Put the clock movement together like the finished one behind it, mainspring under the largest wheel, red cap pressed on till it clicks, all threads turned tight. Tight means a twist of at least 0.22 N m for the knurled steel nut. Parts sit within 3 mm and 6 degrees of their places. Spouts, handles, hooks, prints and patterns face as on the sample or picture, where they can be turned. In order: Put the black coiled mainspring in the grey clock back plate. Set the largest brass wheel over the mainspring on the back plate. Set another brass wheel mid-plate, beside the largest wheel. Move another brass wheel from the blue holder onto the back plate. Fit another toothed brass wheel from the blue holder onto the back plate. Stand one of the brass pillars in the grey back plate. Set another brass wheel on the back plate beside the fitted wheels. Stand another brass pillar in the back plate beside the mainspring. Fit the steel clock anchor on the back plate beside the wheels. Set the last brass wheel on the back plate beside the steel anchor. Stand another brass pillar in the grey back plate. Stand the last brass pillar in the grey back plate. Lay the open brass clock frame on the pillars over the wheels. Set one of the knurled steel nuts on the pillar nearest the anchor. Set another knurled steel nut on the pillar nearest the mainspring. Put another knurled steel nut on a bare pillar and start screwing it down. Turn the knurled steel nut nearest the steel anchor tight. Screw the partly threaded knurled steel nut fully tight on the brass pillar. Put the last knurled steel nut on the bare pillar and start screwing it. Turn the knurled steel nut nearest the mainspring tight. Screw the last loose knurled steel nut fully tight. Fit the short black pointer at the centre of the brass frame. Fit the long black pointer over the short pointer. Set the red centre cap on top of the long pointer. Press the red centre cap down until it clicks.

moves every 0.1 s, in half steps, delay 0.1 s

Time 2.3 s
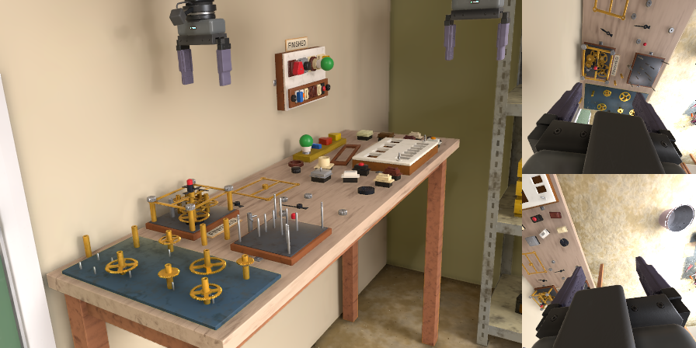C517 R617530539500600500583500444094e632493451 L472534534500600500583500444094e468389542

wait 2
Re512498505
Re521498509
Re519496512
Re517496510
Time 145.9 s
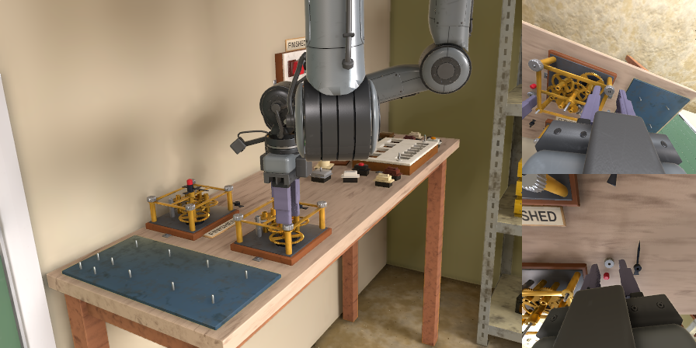C517 R510609539500600500537500593036e596531523 L511593479500600500460500408032e524530403

hold
R500514502
R499526502
R498522500
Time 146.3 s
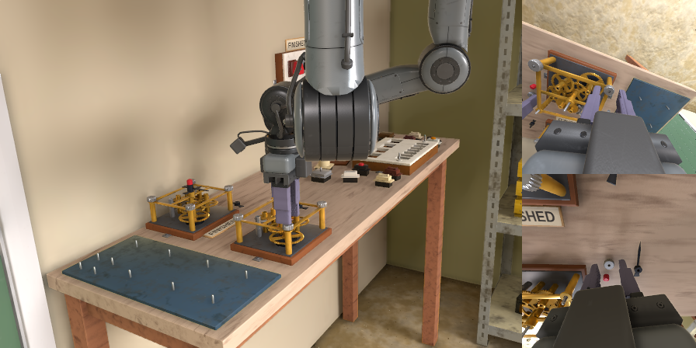C517 R510611540500600500538500593036e595531523 L511593479500600500459500409032e524530403

R500514500500500500464
R500508500
R500504500
hold
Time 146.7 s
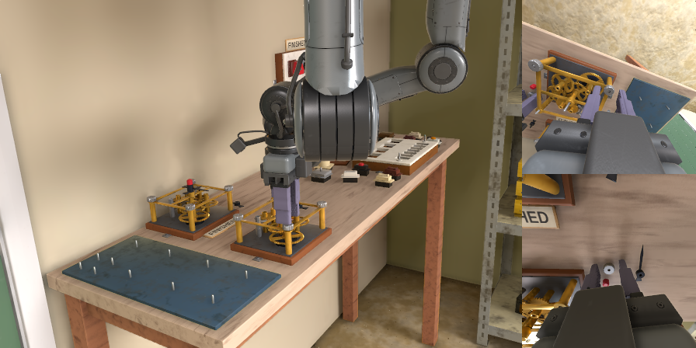C517 R510614540500600500538500593036e594531524 L511593479500600500459500409032e524530403

hold
hold
hold
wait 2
R500476498500484500500
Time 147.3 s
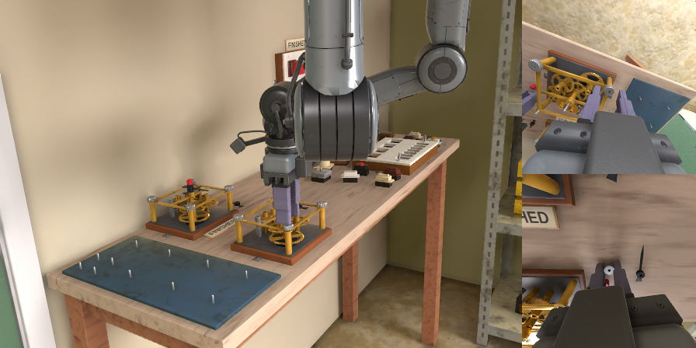C517 R510614540500600500538500593020e594531524 L511593479500600500459500409032e524530403

R499452494500466500500
R498448490500438500500
R497456486500412500500
R497464486500400498500
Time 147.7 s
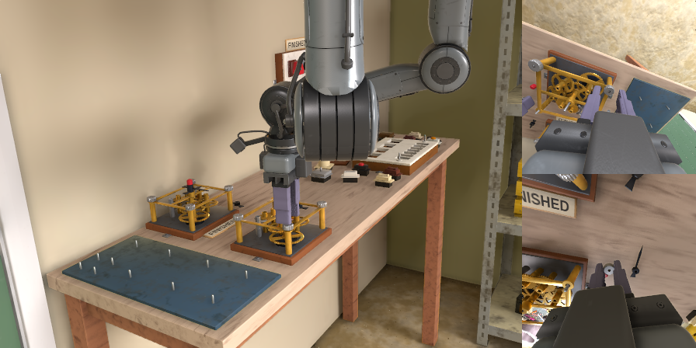C517 R510605538499600500502500600020e596531524 L511593479500600500459500409032e524530403

R495468487500398498500e477500506
R494474483500396500500
R496478484500396500500
R496480484500398498500
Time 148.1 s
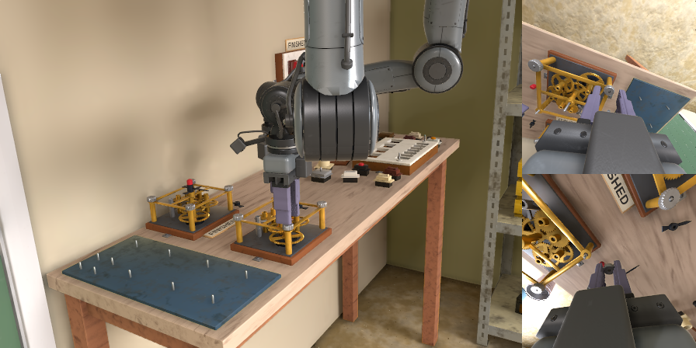C517 R509599535499600501438499579020e592531525 L511593479500600500459500409032e524530403

R494482485500398498500e472500486
R494484483500396498500e484500477
R496486483500396500500e492500475
R498488482500396500500e495500479
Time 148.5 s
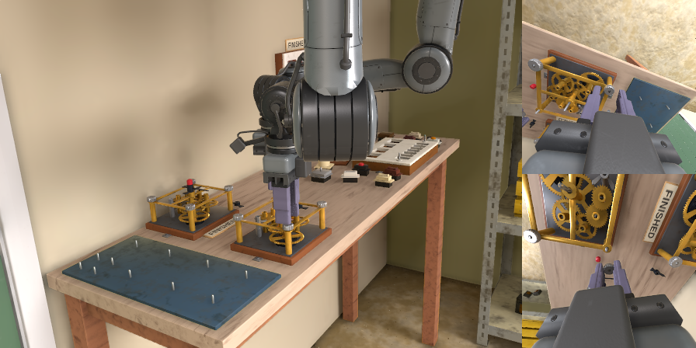C517 R508595532500600500401500512020e587531523 L511593479500600500459500409032e524530403

R497490486500396500500e495500481
R494490483500394500500e498500482
R496492484500392500500e499500486
R496494484500392500500e498498490
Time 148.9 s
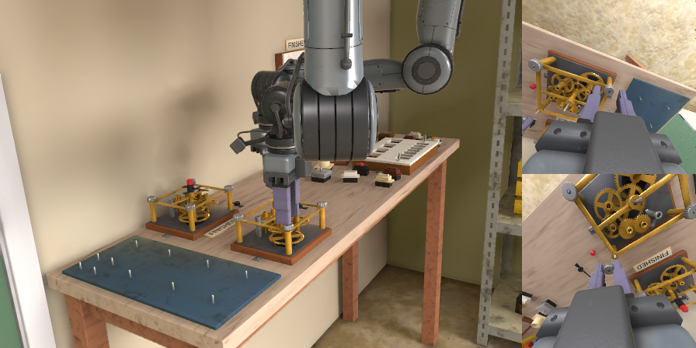C517 R507592528500600500429500429020e586531518 L511593479500600500459500409032e524530403

R496498484500396500500e499500496
R497506486500408500500e498500509
R497512488500426500500e497500519
R497508495500458500500e498500515
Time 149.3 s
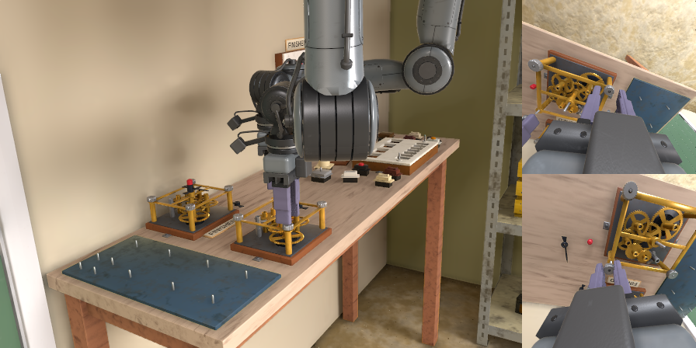C517 R506593524500600500495500400020e586531519 L511593479500600500459500409032e524530403

R500504498500486500500
hold
hold
hold
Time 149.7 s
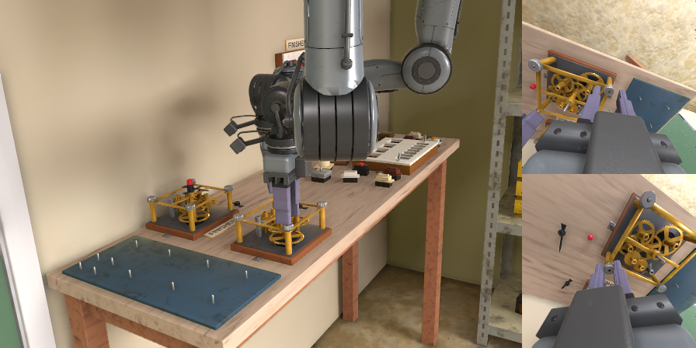C517 R506593524500600500507500400020e586531520 L511593479500600500459500409032e524530403

R499502502
R499506502 L500502500
R499510502 L499510502
R499512502 L500518500
R500514502 L500520500
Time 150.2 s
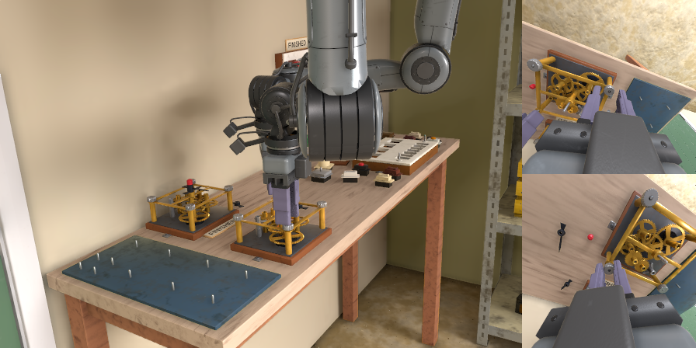C517 R505595524500600500507500400020e586531522 L511594479500600500459500409032e526530404

R500514500 L500516498500500500468
R499512502
hold
L498500500
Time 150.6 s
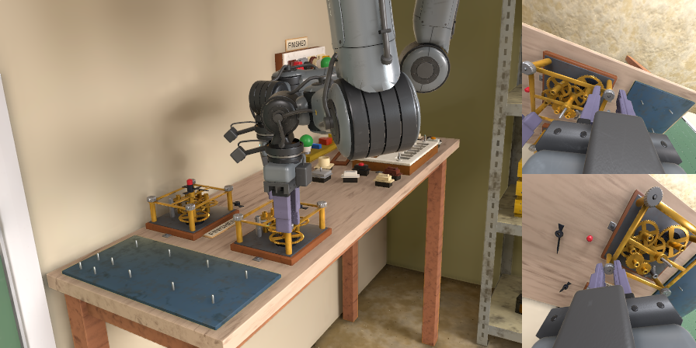C517 R506597524500600500507500400020e586530525 L511597479500600500459500409021e535530405

hold
hold
R499502502500508500500 L499500502500508500500
R499502502500550500500 L499500502500550500500
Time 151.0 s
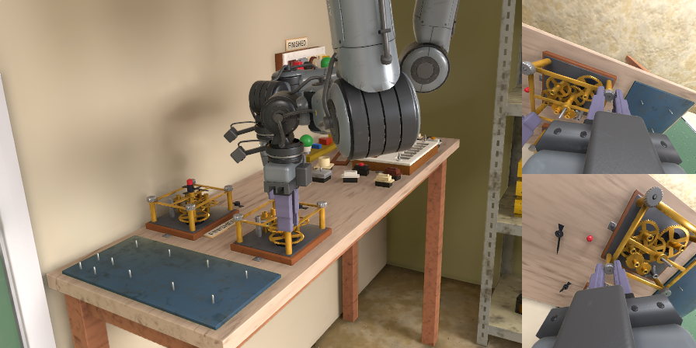C517 R506597524500600500506500400020e586530525 L511597479500600500459500409019e535530405

R499502502500594500500 L499502502500594500500
R499502502500614500500 L499502502500614500500
R499502502500618500500 L499502502500618502500
R499502502500620500500 L499502502500620502500
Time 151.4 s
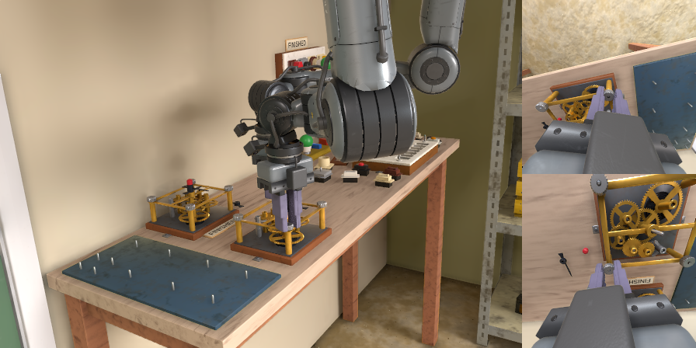C517 R506597524500600500433500426020e591531521 L511597479500600500406500467019e532529399

R499502502500620500500 L499502502500618500500
R499502502500620500500 L500502502500618500500
R499502502500620500500 L500502502500620502500
R499502502500620500500 L500502502500620500500
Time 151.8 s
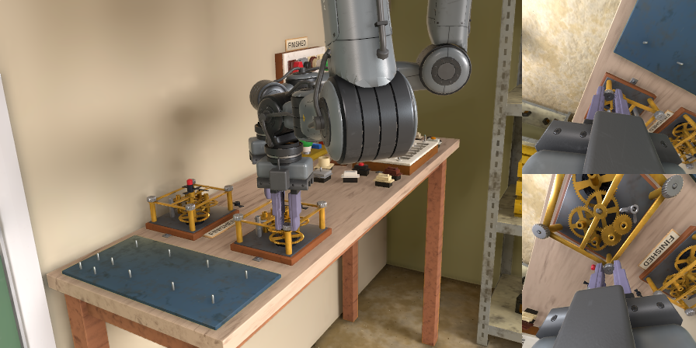C517 R506597524500600500400500506020e594531519 L511597479500600500415500553019e531528394

R499502502500620500500 L500502502500618500500
R499502502500620500500 L500502502500620500500
R499502502500620500500 L500502502500618500500
R499502502500620500500 L502502501502618500500
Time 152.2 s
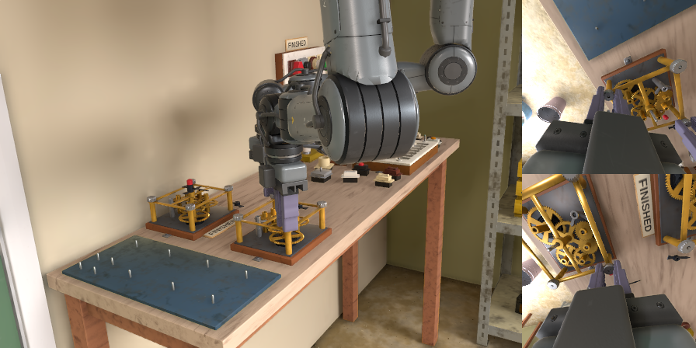C517 R506597524500600500433500575020e595531518 L511597479500600499478501598019e531528393

R499502502500620500500 L502502501502618500500
R499502502500620500500 L502502500500618500500
R499502502500620500500 L502502500500616500500
R499502502500620500500e476498487 L502502500500616500500
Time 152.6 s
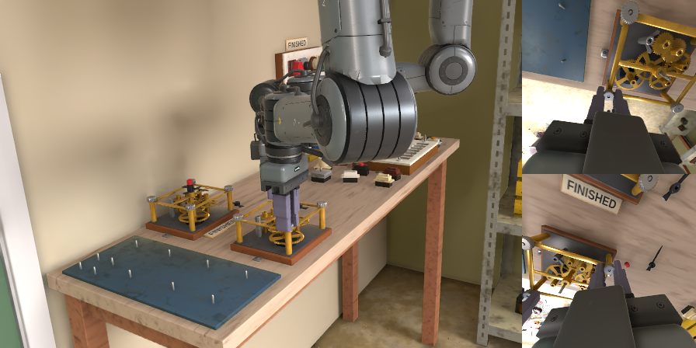C517 R506597524500600500528500596020e594531516 L511597479500600500571500571019e530528393

R499502502500620500500 L502502500500618500500
R499502502500620500500 L502502500500618500500
R499502502500620500500 L500502500500616500500
R499502502500620500500 L500502500500616498500
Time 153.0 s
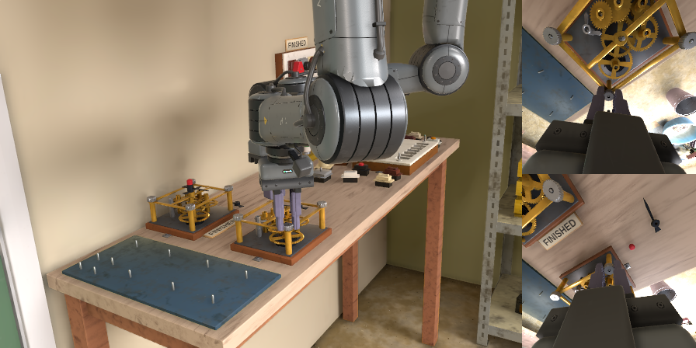C517 R506597524500600500592500538020e588531513 L511597479499600500599501489019e527529395

R498502500500620500500 L500502498500618498500
R498502500500620500500e476496479 L500502498500618500500e476506527
R498502500500620500500e489498488 L500502498500616500500
R498502500500620500500e496498493 L500502498498616500500e482502517
